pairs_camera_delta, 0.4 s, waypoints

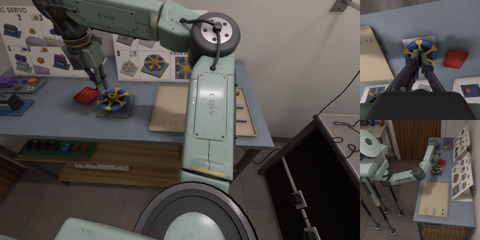R -275 -117 538, 0 62 79, -98 -15 12, 4. Base. Camera 489, 0 -62 -79

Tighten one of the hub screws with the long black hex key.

position x=-4 y=-3 z=+2 rotation rx=+0.0 ry=+34.9 rz=+44.3 grip=-4 | base forward=+0 left=+0 turn_left=+0.0
